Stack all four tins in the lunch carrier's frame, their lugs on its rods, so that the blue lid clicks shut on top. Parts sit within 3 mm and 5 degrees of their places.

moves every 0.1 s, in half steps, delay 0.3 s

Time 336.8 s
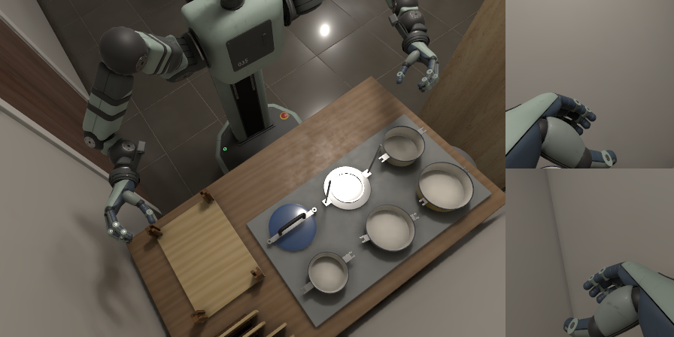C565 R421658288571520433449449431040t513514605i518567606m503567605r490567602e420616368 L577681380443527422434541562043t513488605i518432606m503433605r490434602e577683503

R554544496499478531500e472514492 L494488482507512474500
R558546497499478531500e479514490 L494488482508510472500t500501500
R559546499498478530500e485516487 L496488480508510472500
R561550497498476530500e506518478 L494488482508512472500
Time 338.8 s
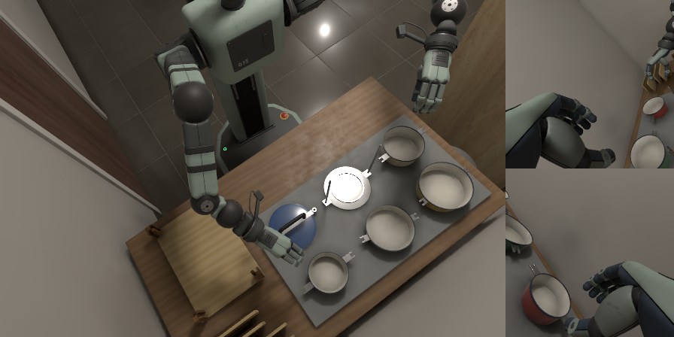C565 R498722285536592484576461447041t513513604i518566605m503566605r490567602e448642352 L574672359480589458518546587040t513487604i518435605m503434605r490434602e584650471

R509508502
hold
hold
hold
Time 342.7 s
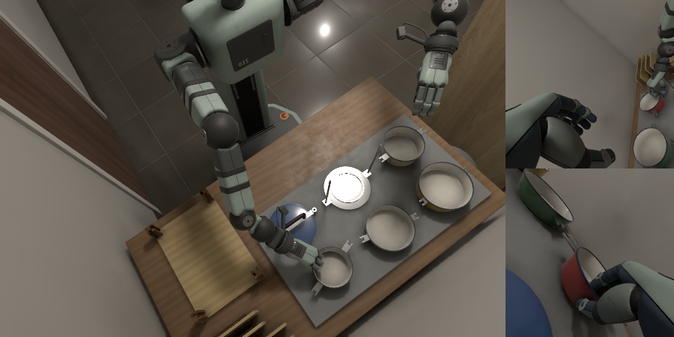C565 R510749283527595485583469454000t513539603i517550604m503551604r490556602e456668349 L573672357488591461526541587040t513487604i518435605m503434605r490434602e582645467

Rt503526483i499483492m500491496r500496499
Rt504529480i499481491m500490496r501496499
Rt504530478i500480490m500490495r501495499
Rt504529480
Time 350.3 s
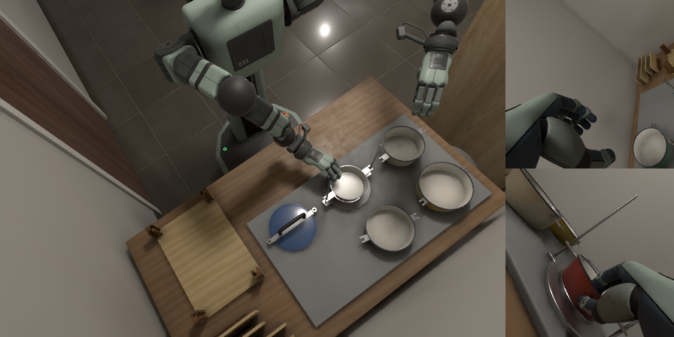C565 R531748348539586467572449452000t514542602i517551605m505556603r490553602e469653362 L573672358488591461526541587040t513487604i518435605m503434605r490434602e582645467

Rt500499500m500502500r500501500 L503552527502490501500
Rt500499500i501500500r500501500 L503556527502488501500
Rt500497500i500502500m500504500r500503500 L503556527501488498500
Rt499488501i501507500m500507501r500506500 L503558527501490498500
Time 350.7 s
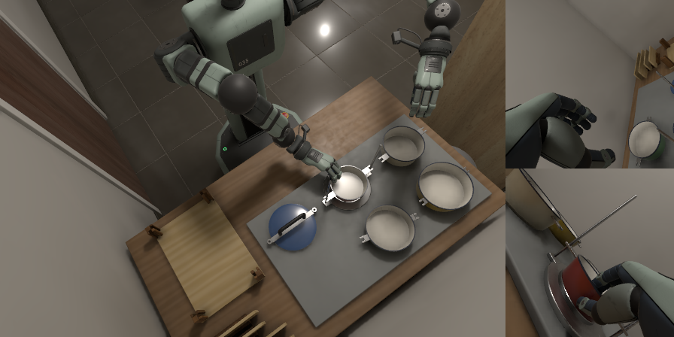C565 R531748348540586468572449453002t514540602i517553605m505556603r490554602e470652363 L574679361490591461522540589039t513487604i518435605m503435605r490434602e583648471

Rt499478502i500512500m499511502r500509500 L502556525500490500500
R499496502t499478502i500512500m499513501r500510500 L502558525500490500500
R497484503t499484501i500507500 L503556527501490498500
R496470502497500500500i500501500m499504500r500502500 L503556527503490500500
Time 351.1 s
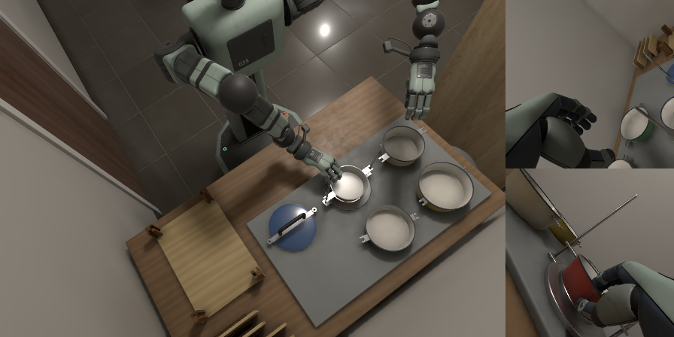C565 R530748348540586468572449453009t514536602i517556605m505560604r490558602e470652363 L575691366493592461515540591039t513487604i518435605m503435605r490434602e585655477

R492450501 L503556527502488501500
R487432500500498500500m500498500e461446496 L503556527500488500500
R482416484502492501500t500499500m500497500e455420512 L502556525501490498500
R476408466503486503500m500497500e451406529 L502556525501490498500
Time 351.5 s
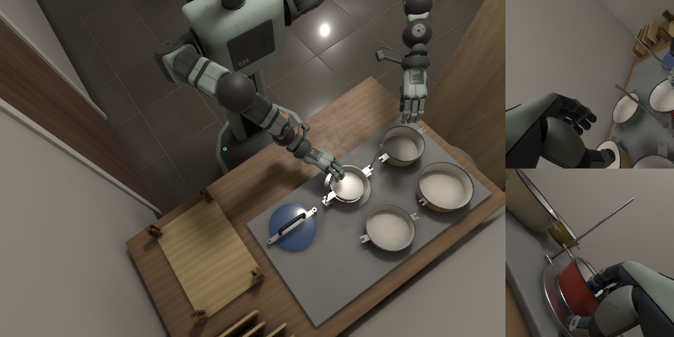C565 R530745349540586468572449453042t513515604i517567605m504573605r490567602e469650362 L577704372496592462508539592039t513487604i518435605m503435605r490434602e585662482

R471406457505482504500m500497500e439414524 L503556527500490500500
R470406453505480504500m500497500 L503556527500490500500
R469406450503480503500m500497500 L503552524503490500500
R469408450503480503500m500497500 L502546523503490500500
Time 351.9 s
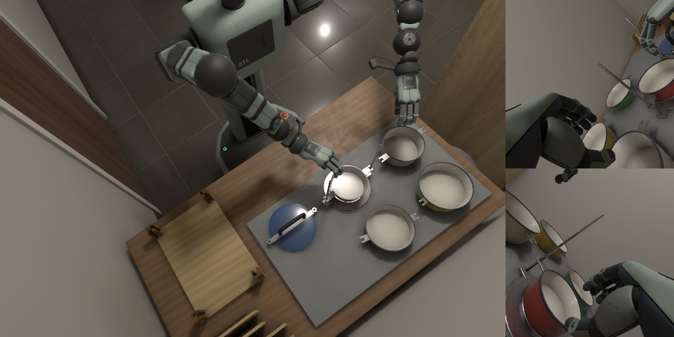C565 R528731346540586469574450456042t513514604i517566605m503571605r490566602e459634365 L578715377499592462501538592039t513487604i518435605m503435605r490434602e585669487

R471408451505478504500 L501536517500492500500
R471408451505478504500 L501524511500496500500
R470408453505480504500 L500510506
R470410453505480504500
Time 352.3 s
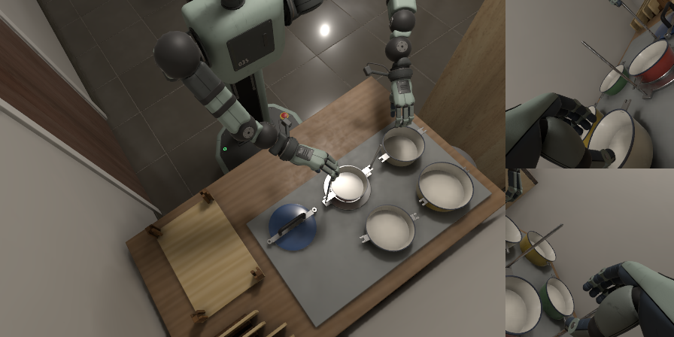C565 R521708335542588479582453467040t513513604i517566605m503567605r490566603e443621367 L579728383502593463493537593039t513487604i518435605m503435605r490434602e583674491

R471410451505480504500
R472414452505480504500
R476428463503484503500
R483448474503488503500
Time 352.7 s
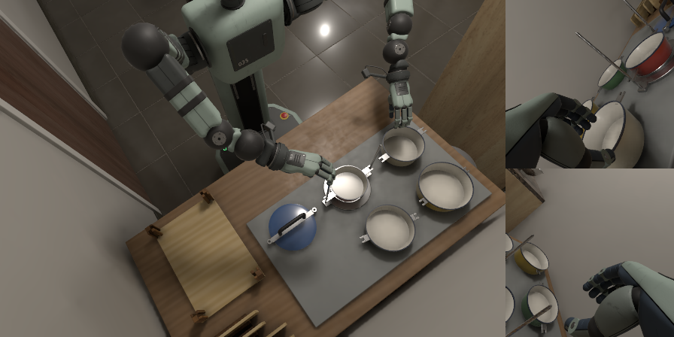C565 R515688324542590488588457480040t513513604i517566605m503566605r490566603e429616368 L579732384503593463491537593039t513487604i518435605m503435605r490434602e583675492

R491472489
hold
hold
hold
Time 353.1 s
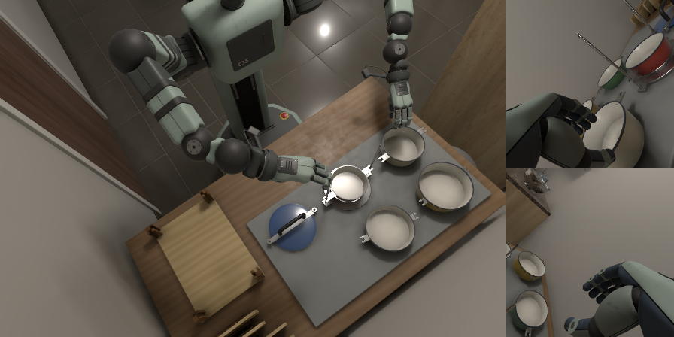C565 R511673316541591495591459490039t513513604i517566605m503566605r490566603e423617366 L579732384503593463491537593039t513487604i518435605m503435605r490434602e583675492

L496498502
hold
L497508500t500497500i500503500m500504500r500504500
R497498500 L498526496498498499500t500495500i500505500m500505500r500505500
L498540493m500505500r500505500
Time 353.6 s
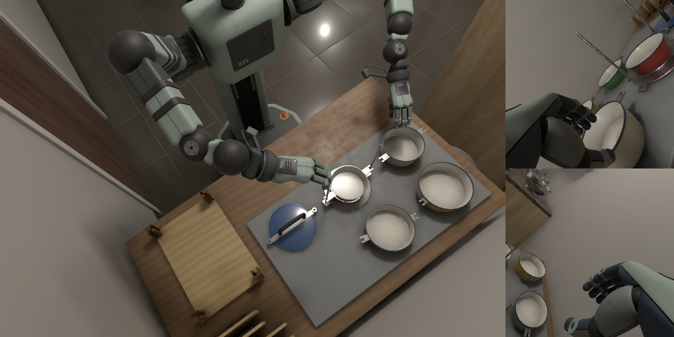C565 R511672316540591496591459490039t513513604i517566605m503566605r490566603e423617366 L579732384503593463491537593039t513487604i518435605m503435605r490434602e583675492

L497546492t500496500i500505500m500505500r500505500
L497546492t500496500i500505500m500505500r500505500e514498462
L497540495t500496500m500505500r500505500
L498526496t500496500i500505500m500505500r500505500
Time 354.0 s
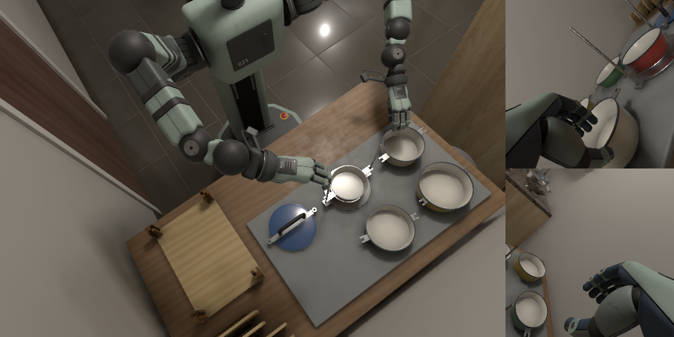C565 R510672316540591496591459490039t513513604i517566605m503566605r490566603e423618366 L579737383503593463491537592031t513483604i518439605m503440605r490438602e584674489

Lt500496500i500504500m500505500r500505500
Lt500496500i500505500m500505500r500505500
Lt500496500i500505500m500505500r500505500
Lt499496500i500505500m500505500r500505500
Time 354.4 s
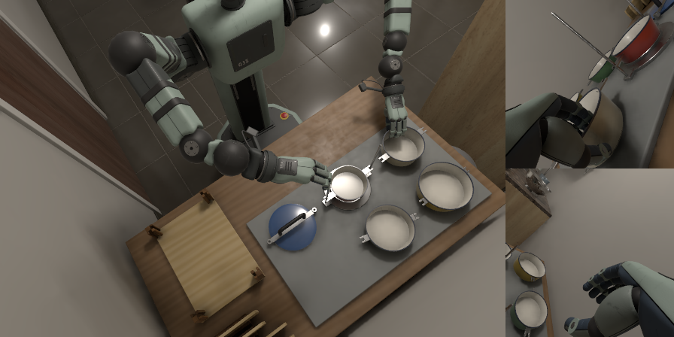C565 R511672315540591496591459490039t513513604i517566605m503566605r490566603e423618366 L579746382504593463491537592022t513479604i518444605m504446605r490444602e586674482

Lt499496500i500505500m500505500r500505500
Lt500495500i500505500m500505500r500505500
Lt500495500i500505500m500505500r500505500
Lt500495500i500501500r500505500
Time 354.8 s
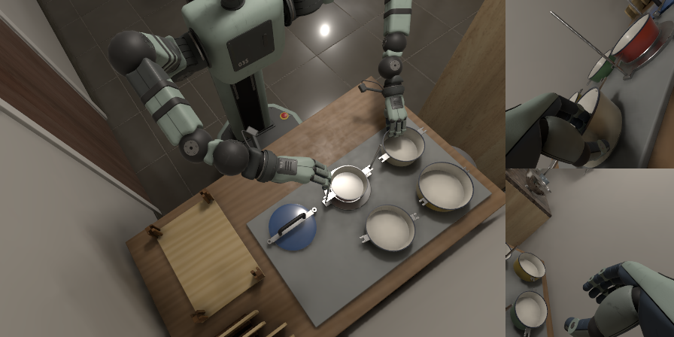C565 R510672316540591496591459490039t513513604i517566605m503566605r490566603e423618366 L579746382504593463491537592011t513474604i518450605m504452605r490450602e586674482

Lt500495500
Lt501489496i499508497m500503498r500505500
Lt502480490i499515493m500506496
Lt503473485i499520491m501509495r501505497
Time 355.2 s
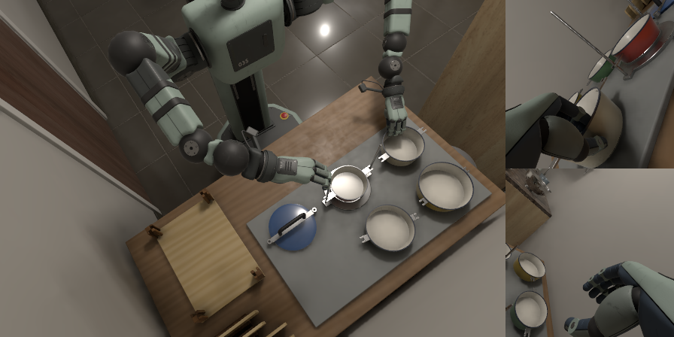C565 R511672315540591496591459490039t513513604i517566605m503566605r490566603e423618366 L579746382504593463490537592002t513470605i518454606m504457606r490456602e586674482

Lm501507496r501506497
Lm500507496
Lt502475487i499517492r501505498
hold
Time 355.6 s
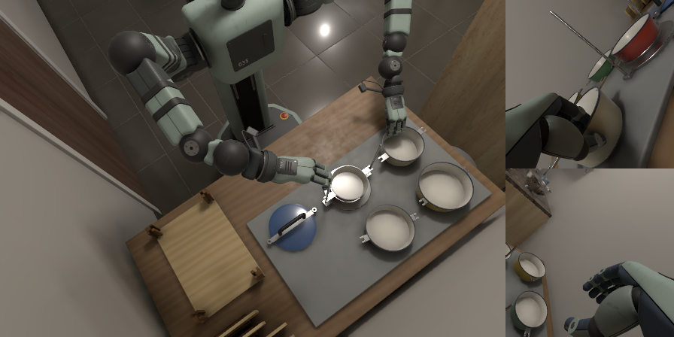C565 R511672315540591496591459490039t513513604i517566605m503566605r490566603e423618366 L579746382504593463490537592000t514467604i518455605m504459604r489459603e586674482

Lt501475487r502505498
hold
hold
hold
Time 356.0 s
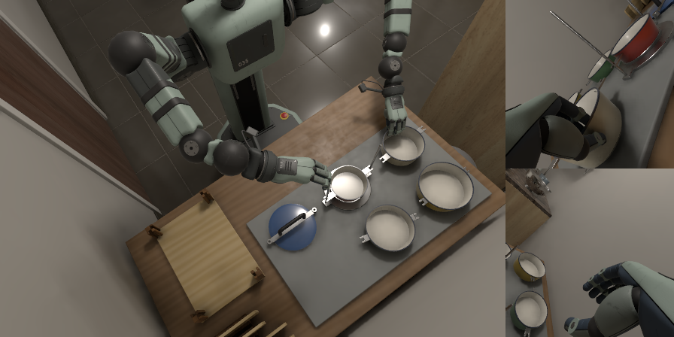C565 R511672315540591496591459490039t513513604i517566605m503566605r490566603e423618366 L579746382504593463491537592000t514466604i518455605m502460604r489461602e586674482

L497496500
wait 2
Lt499475487m502505497r500505497
hold
Lm499495502r501505497
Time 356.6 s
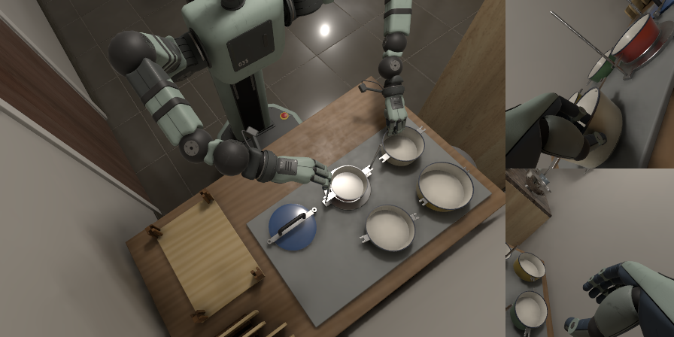C565 R511672315540591496591459490039t513513604i517566605m503566605r490566603e423618366 L579746381504593463490537592000t515467604i519456605m502460604r490461603e586674482

Lm496489502
Li497518491
Lm496489502
Lt499475487m498495501
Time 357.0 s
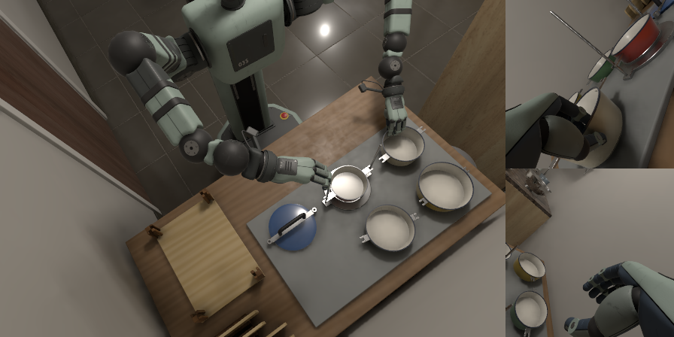C565 R511672315540591496591459490039t513513604i517566605m503566605r490566603e423618366 L579746381504593463490537592000t515466604i519455606m503458605r489460602e586674482

Lm500498501
Lm501501500
hold
hold
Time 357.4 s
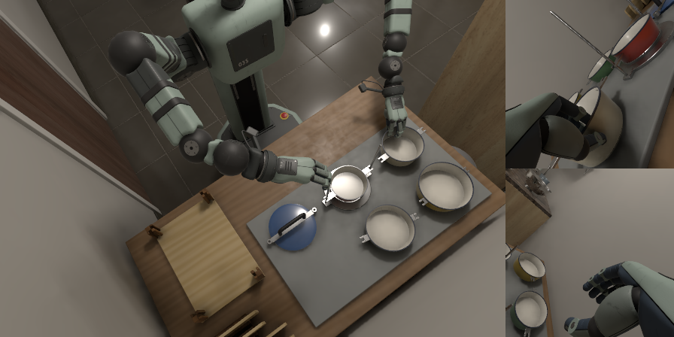C565 R511672315540591496591459490039t513513604i517566605m503566605r490566603e423618366 L579746381504593463490537592003t515466604i519456606m499447607r490460603e586674482

hold
L499472502
L499442502
L497416500
L493400499497500500500
L491392498
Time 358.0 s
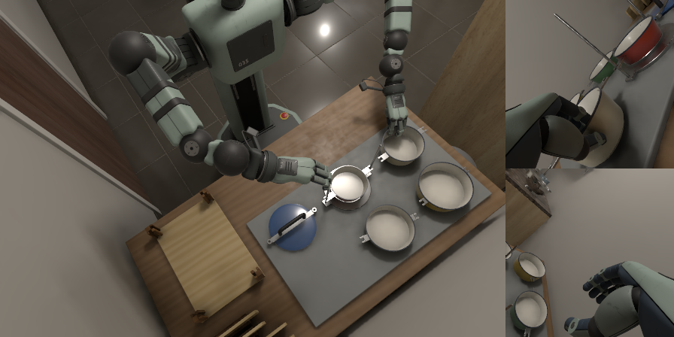C565 R511672315540591496591459490039t513513604i517566605m503566605r490566603e423618366 L579742381503593463490537592002t515466604i519456606m499448607r489460603e586674483

L490392496498500499500
L490394496
L488396495498500499500
L484396491497500497500
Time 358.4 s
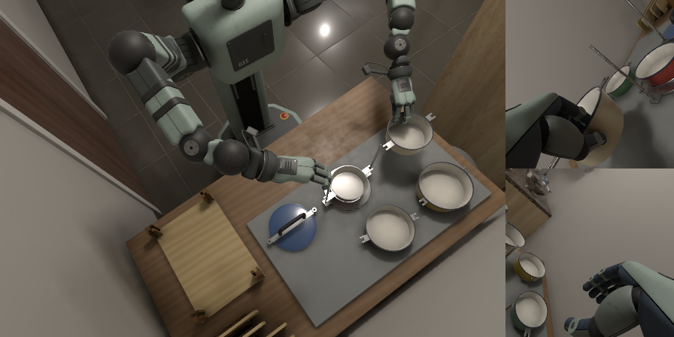C565 R511672316540591496591459490039t513513604i517566605m503566605r490566603e423618366 L578721381503592462490538592002t515466604i519456606m499448607r489460603e584673490

L476398488
L457414476498500499500
L438434462496500499500
L421464450e499432431
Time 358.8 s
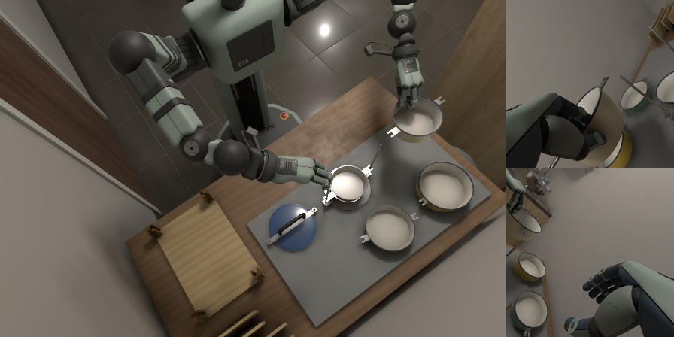C565 R511672315540591496591459490039t513513604i517566605m503566605r490566603e423618366 L576699379504592461491540591002t515466604i519456606m499448607r489459603e584668489

L412488445
L411506444497500500500
L411508444496500499500
L411510447
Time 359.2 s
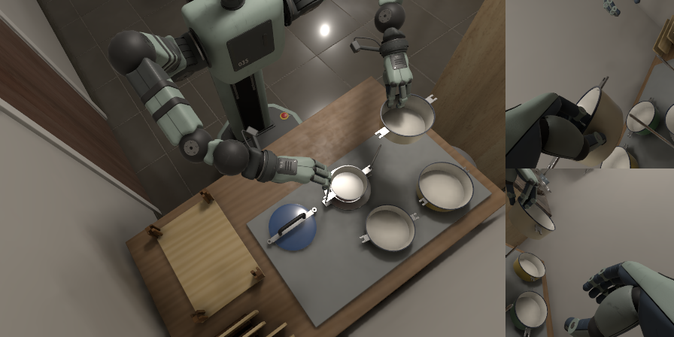C565 R510672316540591496591459490039t513513604i517566605m503566605r490566603e423618366 L563688370504591460491541591002t515466604i519456605m499448607r489459603e584653479

L414510449
L429508460497500500500
L448504471
L473502485
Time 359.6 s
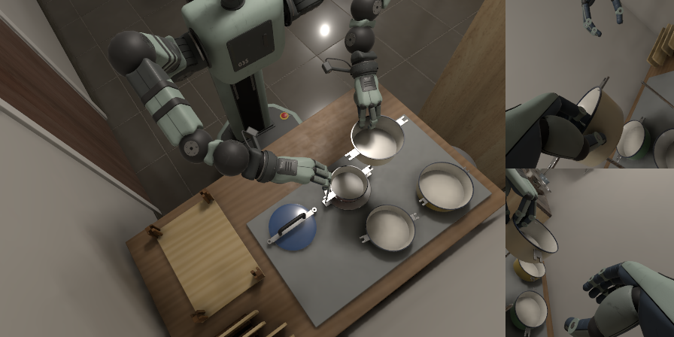C565 R510672315540591496591459490039t513513604i517566605m503566605r490566603e423618366 L544690358505591459491542590002t515466604i519456605m499448607r489459603e579639457

L491500498498502499500
hold
L502498504498500499500
hold
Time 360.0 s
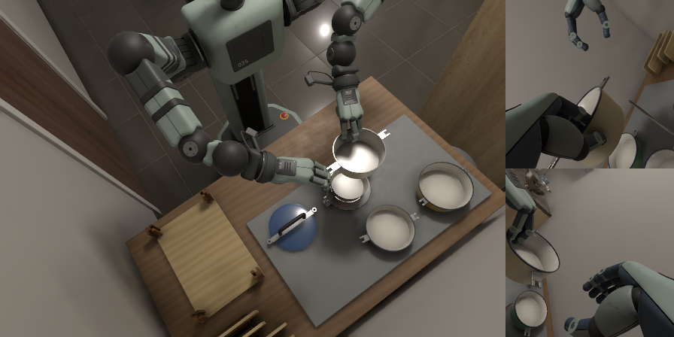C565 R510672315541591496591459490039t513513604i517566605m503566605r490566603e423617366 L535692352505591458491542590002t515466604i519456605m499448607r489459603e572633444

hold
hold
hold
hold
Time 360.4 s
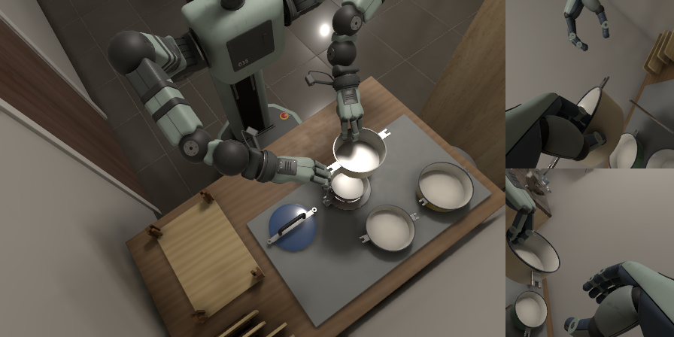C565 R510672315540591496591459490039t513513604i517566605m503566605r490566603e423618366 L535692352505590457491543590002t515466604i519456605m499448607r489459603e572633444

L502498504
hold
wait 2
L496508499503496503500
L494520498506494505500
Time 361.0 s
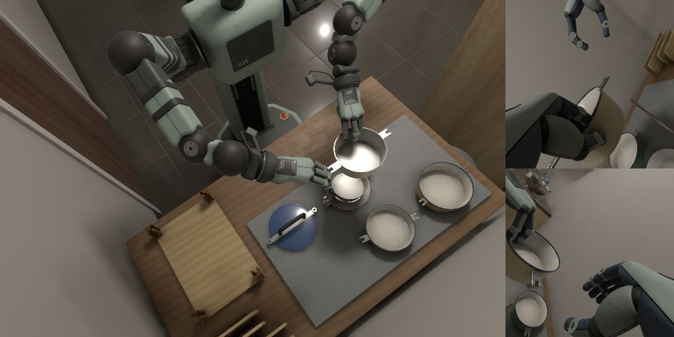C565 R510672315540591496591459490039t513513604i517566605m503566605r490566603e423618366 L536692352505590457491543590002t515466604i519456605m499448607r489459603e572633444

L496538499e504518474
L499548502e511532475
L500550503
L500544503
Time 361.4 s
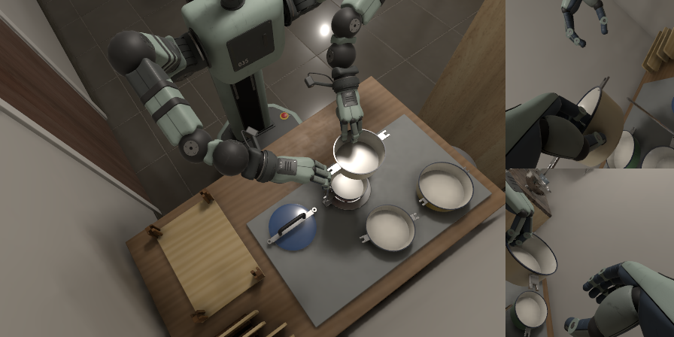C565 R510672315540591496591459490039t513513604i517566605m503566605r490566603e423618366 L535693352505591459489541590002t515466604i519456605m499448607r489459603e571633442

L497534503
L497524503
L497520503
L497518503
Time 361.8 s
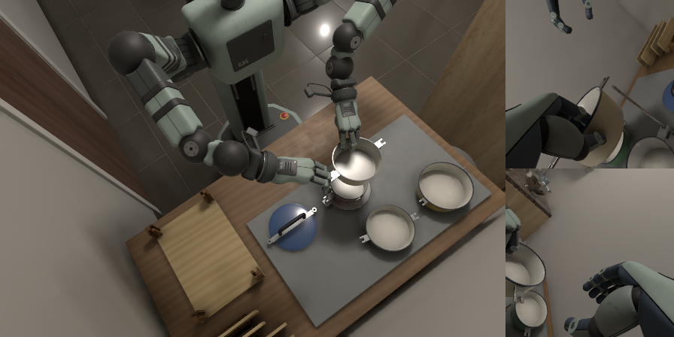C565 R510672315540591496591459490039t513513604i517566605m503566605r490566603e423617366 L535705351504592460488540591002t515466604i519456605m499448607r489459603e573639438

L499510502
L499502502
hold
hold
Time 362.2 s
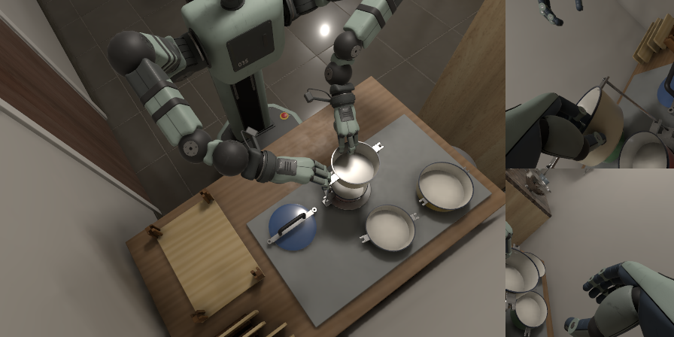C565 R510672315540591496591459490039t513513604i517566605m503566605r490566603e423617366 L535710352504592460488540591002t514466604i519456606m499448607r489459603e574642436

L497520503
L497548503500498500500
L497574503
L497584503e519570482
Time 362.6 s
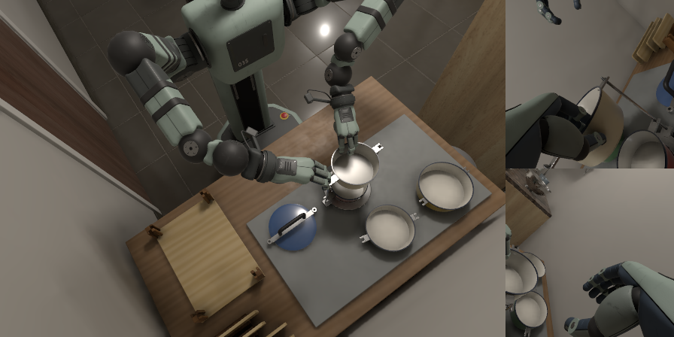C565 R510672315540591496591459490039t513513604i517566605m503566605r490566603e423617366 L535711352504592460488540591002t514466604i519456606m499448607r489459603e574642436

L499572504499500502500
L499550504
L499532502
L496520502
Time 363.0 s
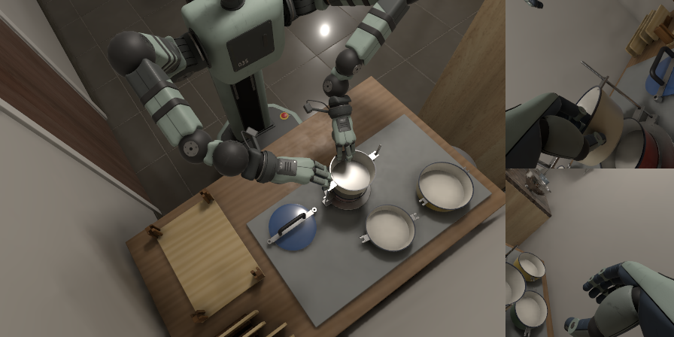C565 R510672315540591496591459490039t513513604i517566605m503566605r490566603e423618366 L535725352505592461487540591002t514466604i519456606m499448607r489459603e577652431

L497510503
hold
hold
Lt499481491i498514494r501505498
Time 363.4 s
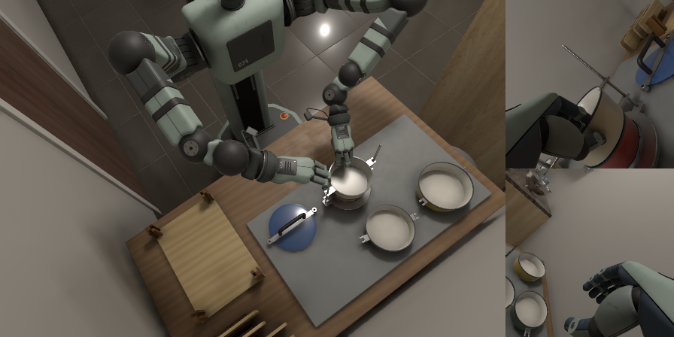C565 R510672315540591496591459490039t513513604i517566605m503566605r490566603e423618366 L535734352504592460487540591002t514466604i519455606m499448607r489459603e578659430

L497498500501500498500t499493498i499505498r500502499
Lt499500500i499500500r500499500
Lt498500500i498499500m500499500
Lt499500500i499499500m500498500r500499500
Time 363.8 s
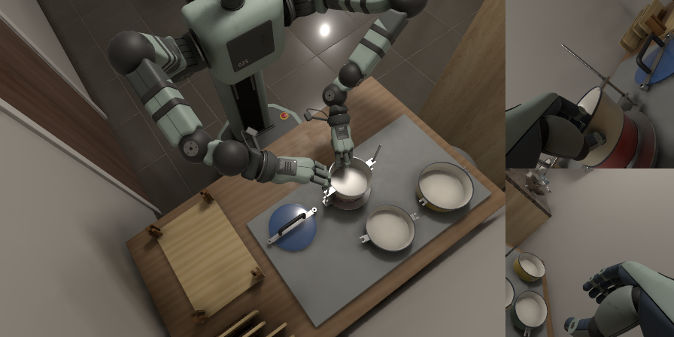C565 R510672315540591496591459490039t513513604i517566605m503566605r490566603e423618366 L535734352504592460487540591002t514466604i519455606m499448607r489459603e578660430

Lt499501500r500499500
Lt499503499i500497499m499496499r500497499
Lt499507499i500491499m501495499r501493499
Lt498511500i500486499m502493499r500489500
L500496503t498512501i499487500m502493500r501487500
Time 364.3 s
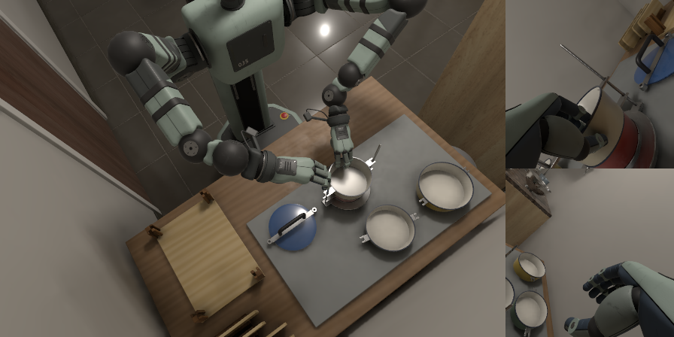C565 R510672315540591496591459490039t513513604i517566605m503566605r490566603e423618366 L535734352505592461487539591006t515468604i519453606m499446607r489457603e578659429

L499486504t499512501i499489500m502492499r500487500
L499472504499500502500m502495499
L500452506r500492500
L505438504500502500500m501500500
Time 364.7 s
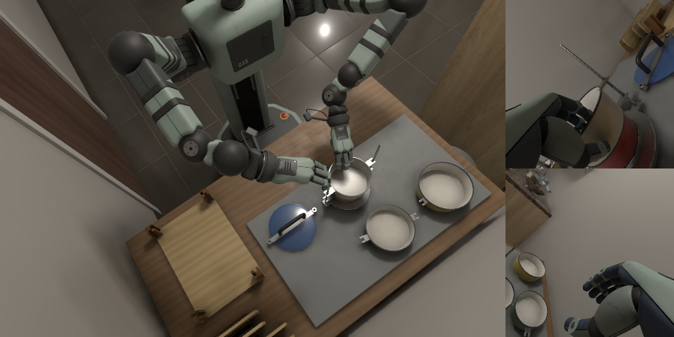C565 R510672315540591496591459490039t513513604i517566605m503566605r490566603e423618366 L535734352505592461487539591026t513478604i519441605m501439606r490447603e578659429

L524430484498508499500
L544430464498516499500e518484550
L560434452500522500500e518496547
L566440446499524502500e511500530
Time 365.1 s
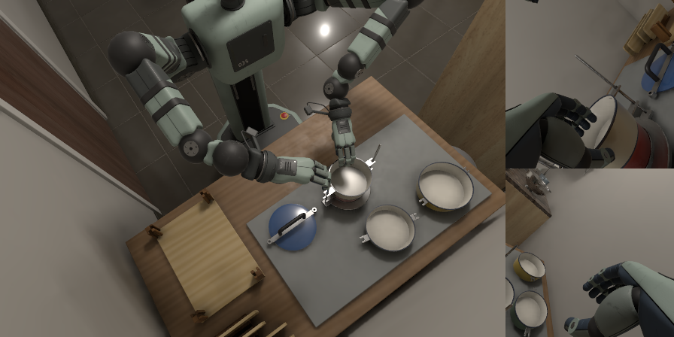C565 R510672315540591496591459490039t513513604i517566605m503566605r490566603e423618366 L535725352504592460488540591039t513486605i518435605m503434605r490436603e577653433

L567450441497526500500e505504512
L567462441497528500500e501508493
L565496443497530500500e499526473
L559534448497532500500e498546456
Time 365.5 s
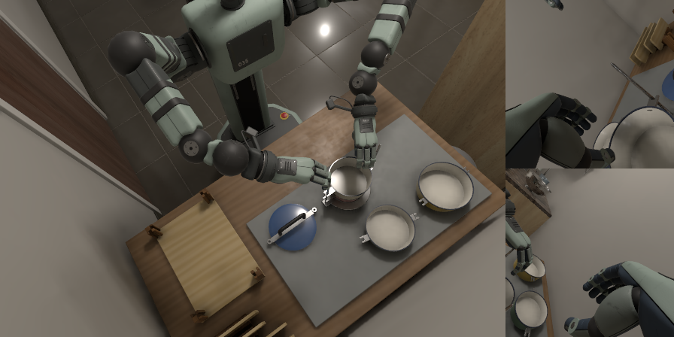C565 R510672315540591496591459490039t513513604i517566605m503566605r490566603e423618366 L547711342498591460501540591039t513486605i518435605m503435605r490435603e580650442

L547568458497530500500
L535586469497526500500
L528594477497524500500
L524590478497522500500
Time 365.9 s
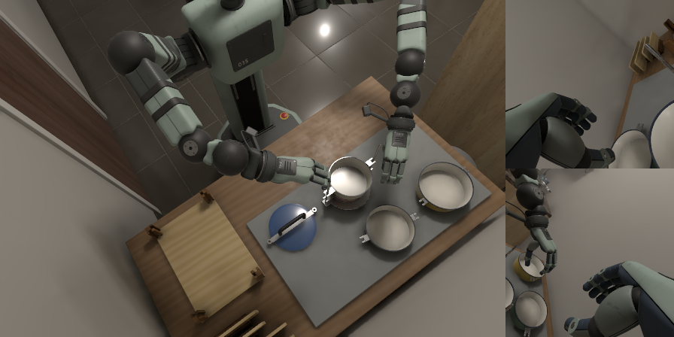C565 R510672315541591496591459490039t513513604i517566605m503566605r490566603e423618366 L561710330488591459521542588039t513486605i518435605m503435605r490435603e580655438

L519574482498518499500
L513552488498512499500
L507524495499506502500
hold
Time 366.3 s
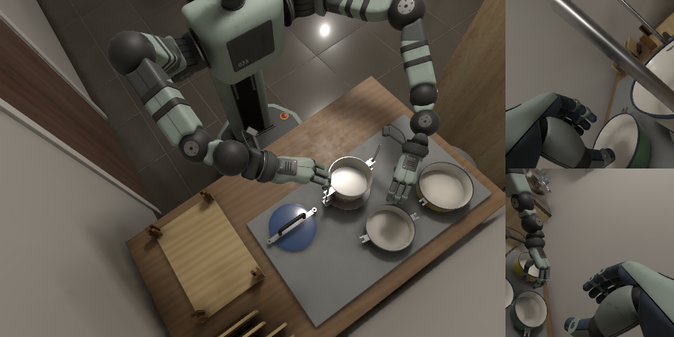C565 R510672315540591496591459490039t513513604i517566605m503566605r490566603e423617366 L568730324481590461537544582039t513486605i518435605m503435605r490435603e578670427

hold
hold
L497516500t500498500i500501500m500501500r500502500
R499500502 L498534499t500494500i500505500m500505500r500506500
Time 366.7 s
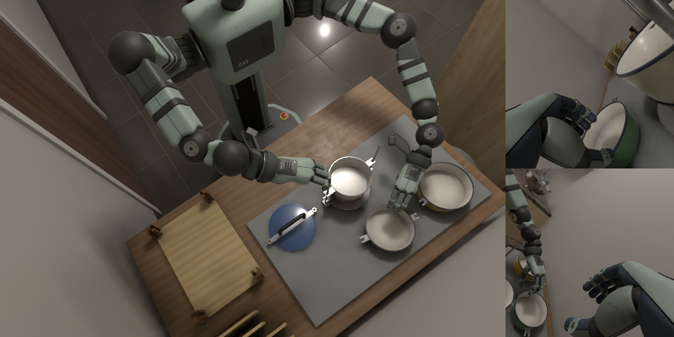C565 R510672315540591496591459490039t513513604i517566605m503566605r490566603e423617366 L570737322478590461542544579039t513486605i518435605m503435605r490435603e575678422

L497544497500500497500
L497544495t500495500i500504500m500505500r500506500
L494540495t500496500i500504500m500505500r500506500
L494532498t500496500i500504500m500505500r500506500
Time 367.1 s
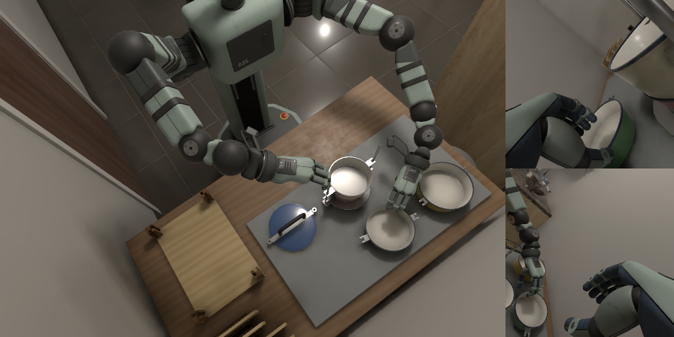C565 R510672315540591496591459490039t513513604i517566605m503566605r490566603e423617366 L570741322478590461542544579036t513484605i518436605m503436605r490437603e574680421

L496518499t500496500i500504500m500505500r500506500
L499504502t500495500i500504500m500505500r500506499
Li500504500m500505500r500506499
Lt500495500i500504500m500505500r500506500
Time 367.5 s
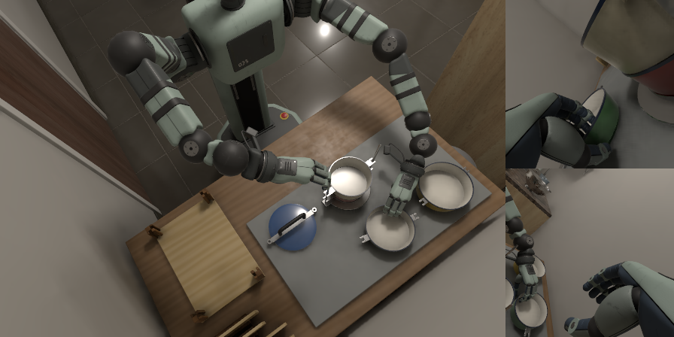C565 R510672315540591496591459490039t513513604i517566605m503566605r490566603e423617366 L570750321479590462542544579024t513479605i518442605m503443605r490445603e570687418

Lt500495500i500504500m500505500
Lt500495500i500504500m500505500r500505500
Lt500495500i500504500m500505500r500505500
Lt499495500i500504500m500505500
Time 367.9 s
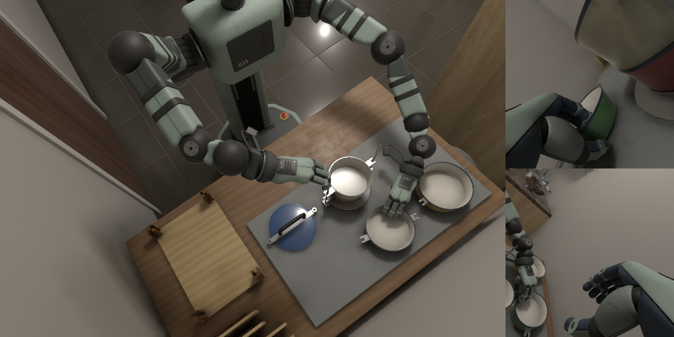C565 R510672315540591496591459490039t513513604i517566605m503566605r490566603e423617366 L570751320479590461542544579014t513474605i518447605m503449605r490452602e570688417

Lt499495500i500505500m500505500
Lt500499500i500503500
Lt502485494i499508497m501503498r500501499
Lt504471484i499515492m501507495
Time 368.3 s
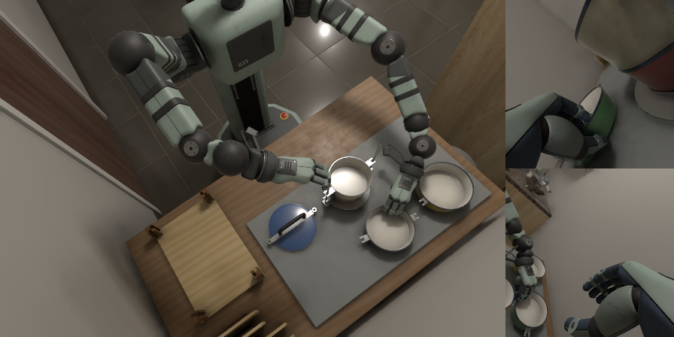C565 R510672315540591496591459490039t513513604i517566605m503566605r490566603e423617366 L570751320479590461542544579003t513468605i518451605m503455605r490457603e570688417

Lt506462474i498521488m501510493
Lt505465476r501506497
Li497523488m501511494r501507496
Lt502467478m499512493
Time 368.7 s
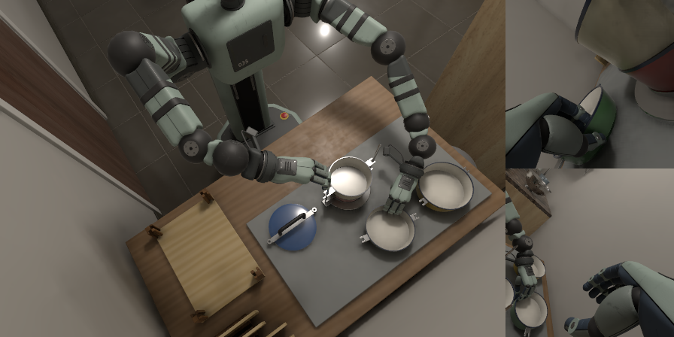C565 R510672315540591496591459490039t513513604i517566605m503566605r490566603e423617366 L570751320479590462542544579000t514465604i518453605m503458605r490457602e570688417

hold
Li499524487m502510494r501504498
Lm499495501
Lm498491501
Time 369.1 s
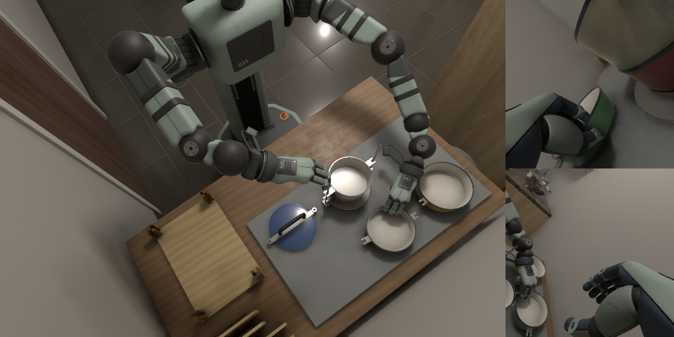C565 R510672315540591496591459490039t513513604i517566605m503566605r490566603e423617366 L570751320479590462542544579000t516462603i517452605m502458604r490459601e570688417

Lm498492500
Lt501469479i499525486m498490500
Lm500495501r501505498
Lm500498501
